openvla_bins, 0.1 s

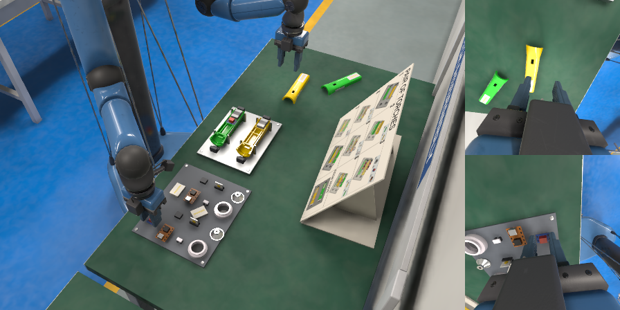R -212 162 1077, 2 65 76, -87 -36 34, 28. L 186 -299 1367, 2 66 75, -88 -35 33, 46. Base. Camera 940, -2 -66 -75

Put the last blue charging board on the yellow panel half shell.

128 129 129 128 128 128 75 128 128 128 128 128 128 124 128 128 128
